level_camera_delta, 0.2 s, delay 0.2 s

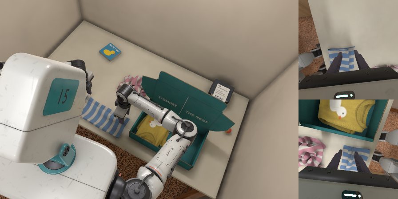R -9 1125 490, 0 100 0, -42 0 -91, 50. L -219 1125 600, 0 100 0, 42 0 91, 51. Base. Camera 1179, 9 88 47, 99 -11 0

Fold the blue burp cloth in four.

R492464510500471500500 L504464484500471500500 B500500500
